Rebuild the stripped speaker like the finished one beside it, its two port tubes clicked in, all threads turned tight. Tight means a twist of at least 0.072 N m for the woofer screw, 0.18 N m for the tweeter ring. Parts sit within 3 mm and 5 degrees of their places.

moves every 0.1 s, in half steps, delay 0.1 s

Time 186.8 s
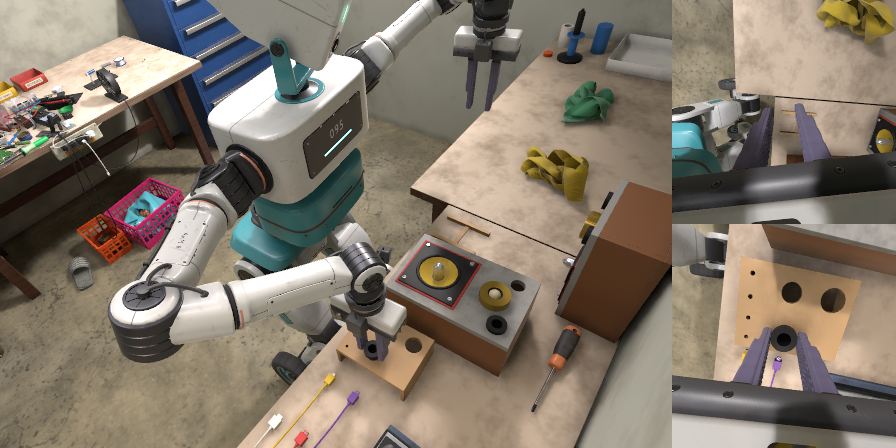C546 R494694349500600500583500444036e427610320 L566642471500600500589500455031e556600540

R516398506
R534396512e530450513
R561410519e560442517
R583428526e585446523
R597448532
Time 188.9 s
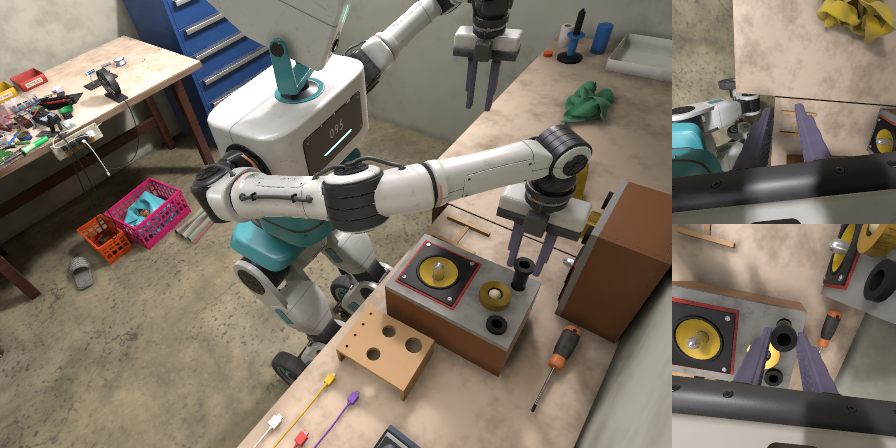C546 R568668372500600500583500444036e494601358 L566642471500600500589500455031e556600540

R499510498
R500512500
R500512500
R500512500
R500512500
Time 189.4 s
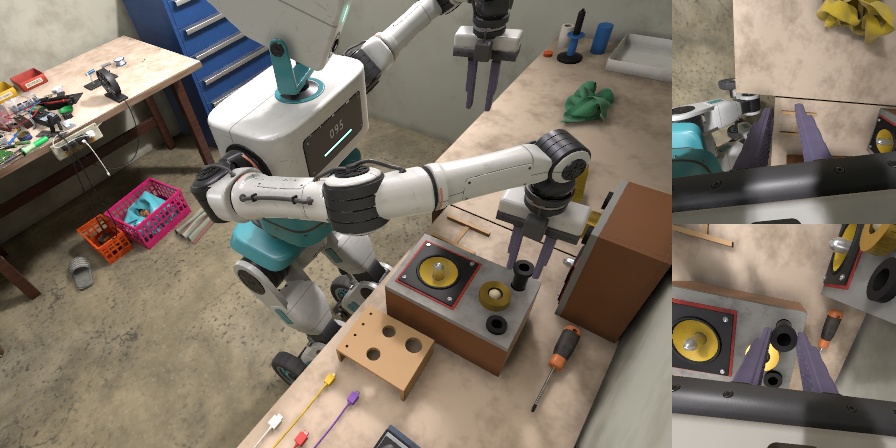C546 R568671372500600500583500444036e495602358 L566642471500600500589500455031e556600540

hold
hold
hold
R500510500
R500522500
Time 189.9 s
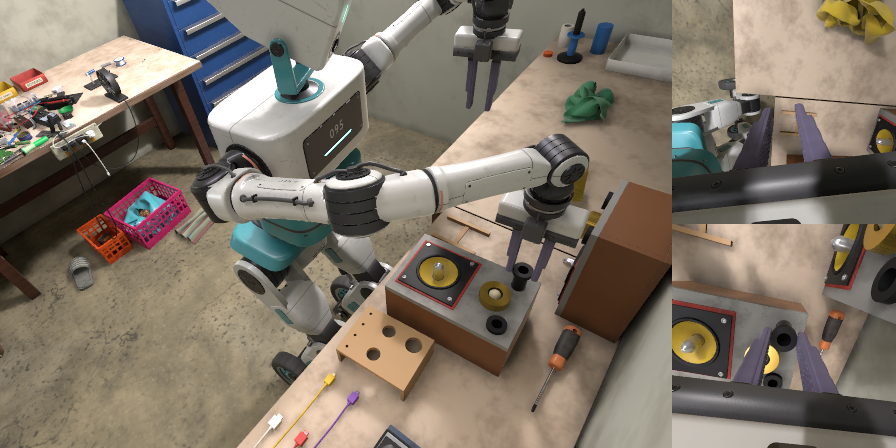C546 R568672372500600500583500444036e495603358 L566642471500600500589500455031e556600540

R499534498
R499540498
R500536500
R501526502
R501520502
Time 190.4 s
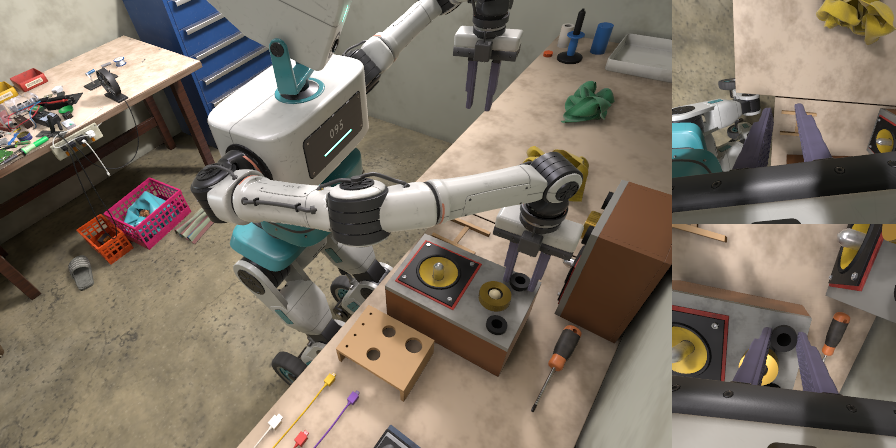C546 R568681372500600500583500444036e495607356 L566642471500600500589500455031e556600540

R500520500
R500526500
R500532500
R500534500
hold
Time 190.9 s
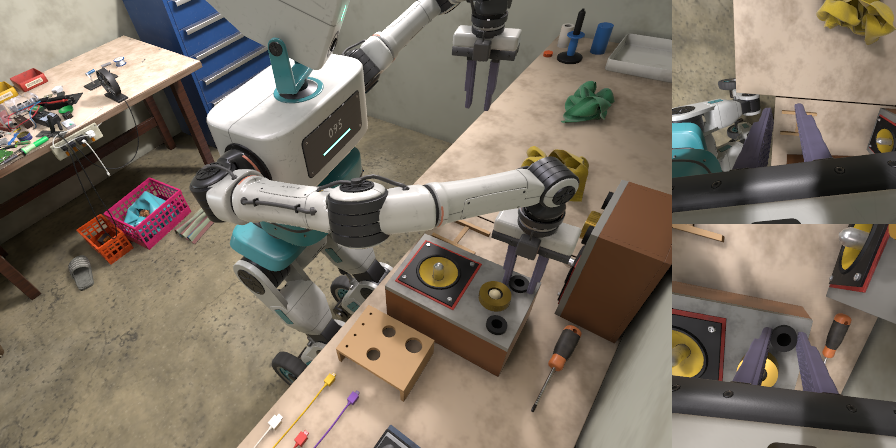C546 R568683372501600500583499444036e495608356 L566642471500600500589500455031e556600540

hold
R499518498501500502510
R499504498501500502507
R500500500
R500500500
R500494500
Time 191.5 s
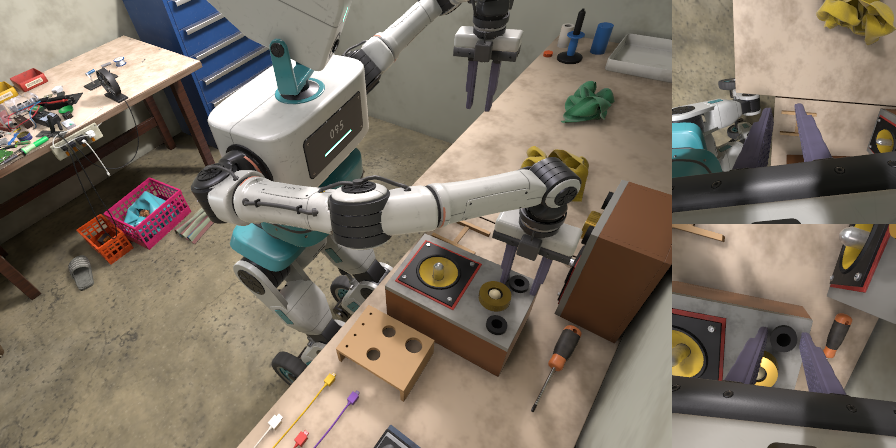C546 R568683372500600500583500444043e495608356 L567642471500600500589500455031e556601540

R500488500
R500486500
R500488500
R500492500
hold
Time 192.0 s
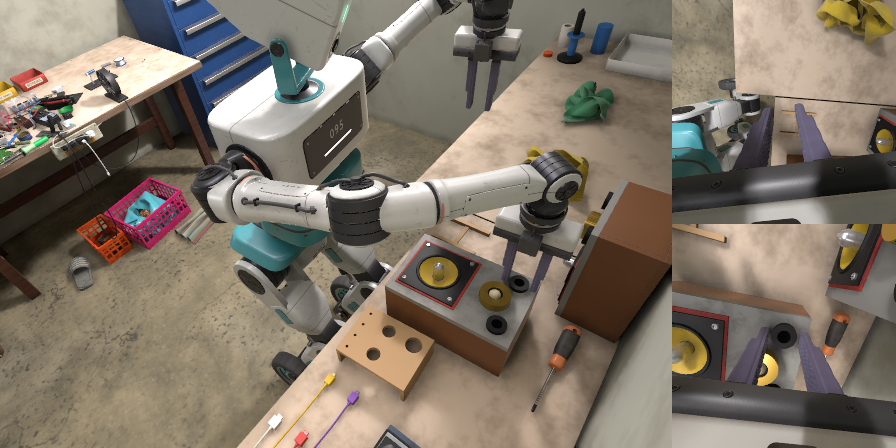C546 R568680372500600500583500444043e495607356 L566642471500600500589500455031e556600540

hold
hold
R500500500500500500476
hold
hold
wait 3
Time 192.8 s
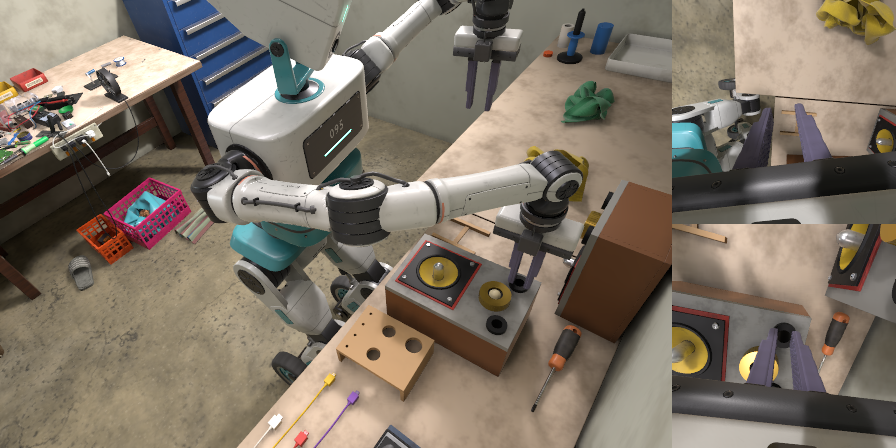C546 R568680372500600500583500444019e495607356 L566642471500600500589500455031e556600540

R500504500
R500512500
R500518500
R500522500
R500530500
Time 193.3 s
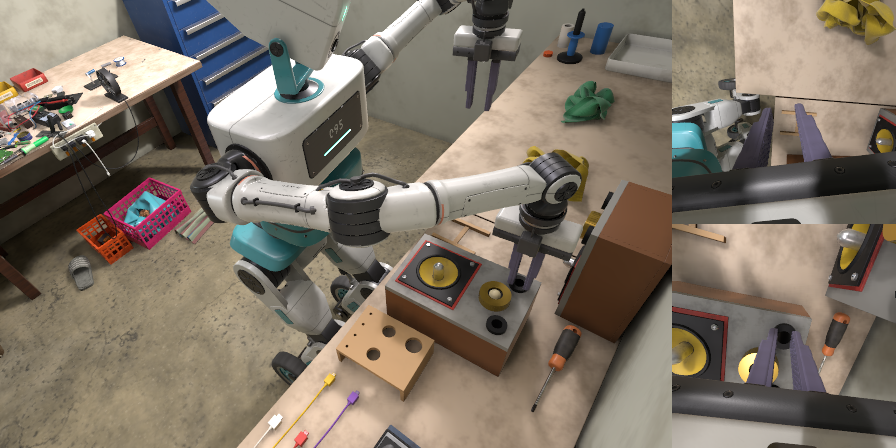C546 R568681372501600500583500444019e495607356 L566642471500600500589500455031e556600540

R500536500
R500540500
hold
hold
R500522500
